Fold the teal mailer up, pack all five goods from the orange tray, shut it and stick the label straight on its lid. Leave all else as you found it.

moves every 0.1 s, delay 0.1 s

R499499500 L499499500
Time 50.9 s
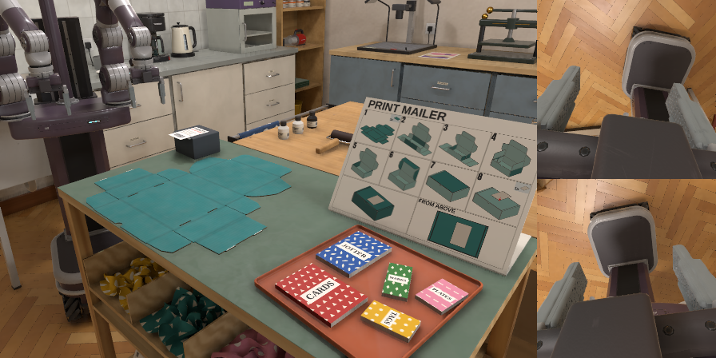C524 R321594590500600501412500453094e275501627 L390595630500600501412500453094e352501674

R499498501 L499498500
R500494501e500494500 L500494501e500494500
R500488501e501488500 L500487501e500487500
R500482500e501481499 L499481500e500481500
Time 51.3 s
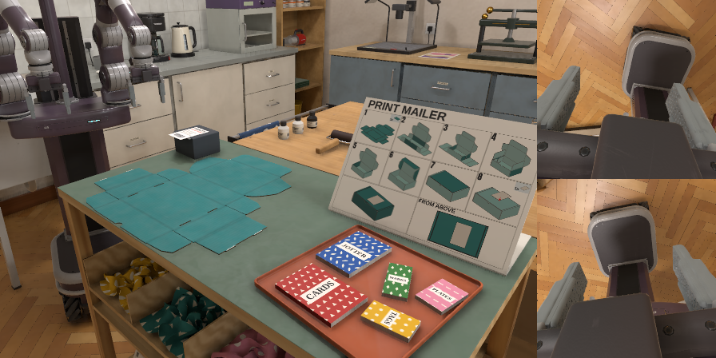C524 R321591590499600501412500453094e275499627 L390592630500600501412500453094e352498674

R499477500e499478500 L499477500e499479500
R499472500e498477502 L499473501e498477502
R499473501e498478502 L499473501e499478502
R499476501e499479501 L499476500e499478501
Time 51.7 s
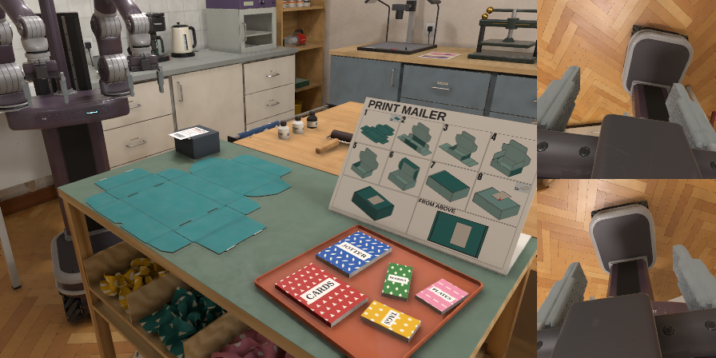C524 R321581590500600501412500453094e274489628 L390582630500600501412500453094e352489674

R499479500e500479500 L500479500e500479500
R500479500e501479499 L500480500e501479499
R500479500e501479500 L499479501e500479500
R499478501e500479500 L499478501e500479501
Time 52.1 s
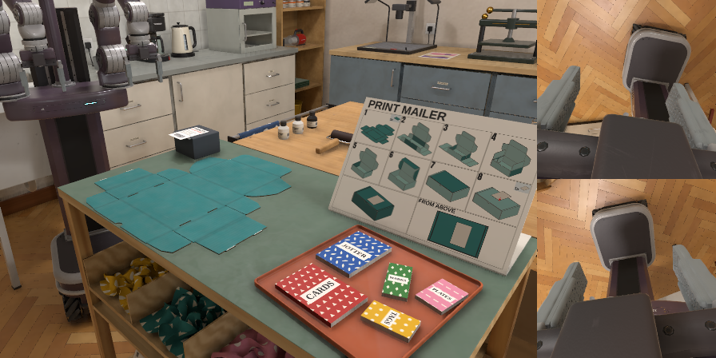C524 R321573590499600501412500453094e274483628 L390574630500600501412500453094e352482674

R499479501e500479500 L499478501e500479500
R499479501e500479500 L499479500e500479499
R499479500e500479500 L500479500e500479500
R499479500e500479500 L500479500e500479500
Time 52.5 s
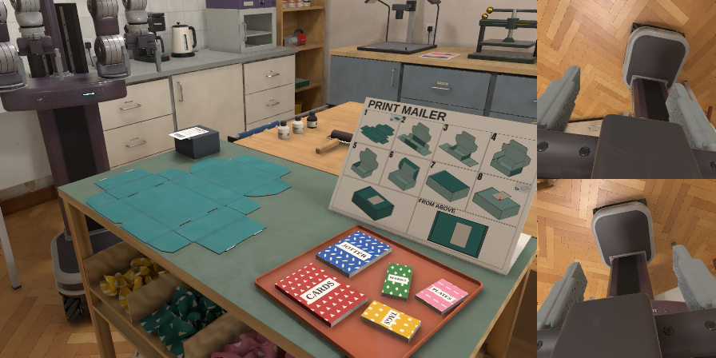C524 R321564590500600501412500453094e274474628 L390565630500600501412500453094e352473674

R500478500e500479500 L499478500e500479500
R500478501e500479500 L499478500e500479500
R499479501e500479500 L499479501e500479500
R499480500e500479500 L499479501e500479500
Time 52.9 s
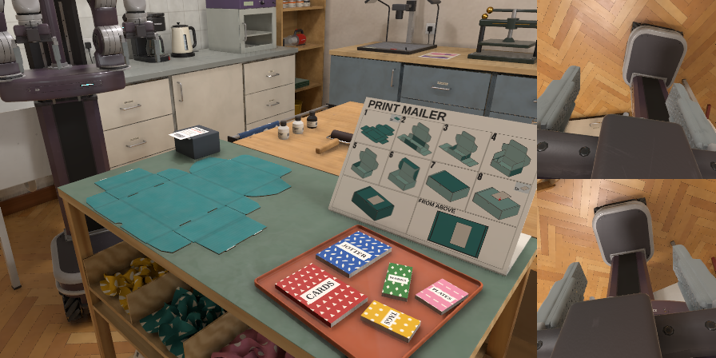C524 R321554590499600501412500453094e274463628 L390555630500600501412500453094e352463674

R499481500e501479499 L499480501e501479499
R499484500e502479498 L500484500e502479497
R499489501e502485499 L500490500e502485498
hold
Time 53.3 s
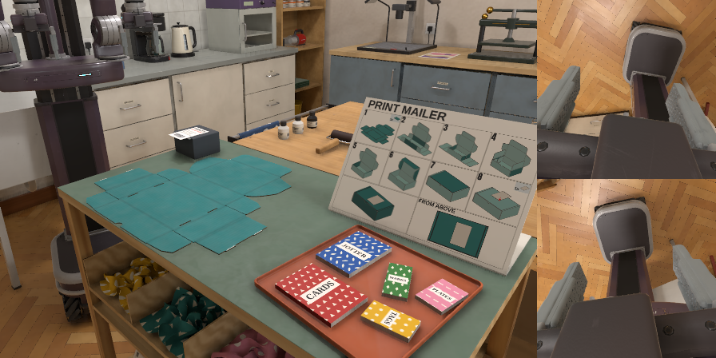C524 R321548590499600501412500453094e275456627 L390549630500600501412500453094e352456674

L499498501
hold
hold
hold
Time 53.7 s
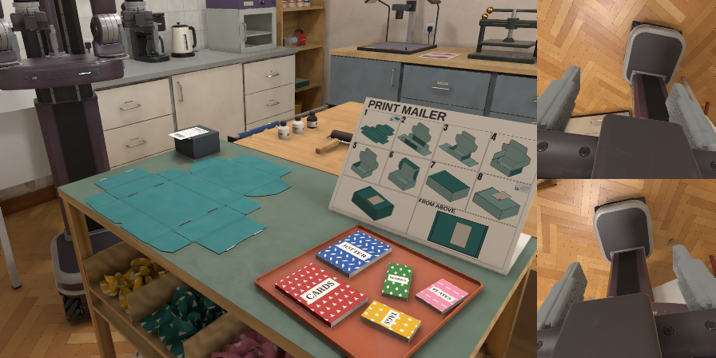C524 R321548590500600501412500453094e275455627 L390549630500600501412500453094e352454674

hold
B501498502
B502495505
B504491508
B505486512
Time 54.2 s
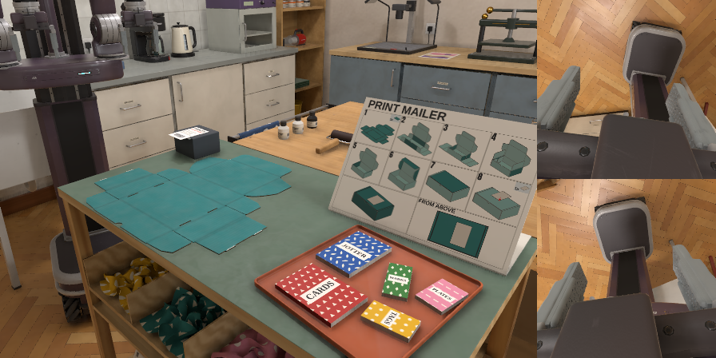C524 R321547589499600501412500452094e274455625 L390549630500600501413500451094e351454673

B507483516
B508479519
B510476522
B512472525
